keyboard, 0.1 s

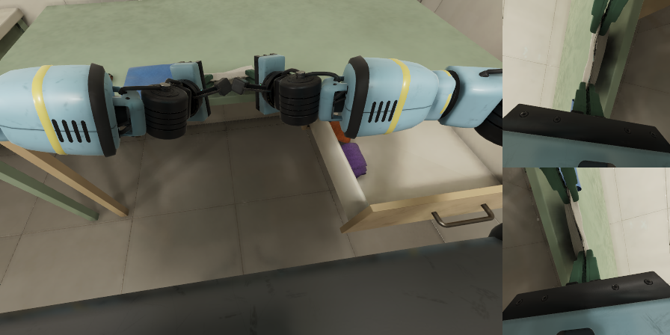R -1 314 465, -41 35 84, -5 -93 36, 3. L -106 318 450, 17 36 91, 6 92 -38, 3. Base. Head -8 58. Camera 1181, 0 85 53, 100 0 0

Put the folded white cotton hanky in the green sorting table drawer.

R> r8 w1 k2 L> r9 w1 k2
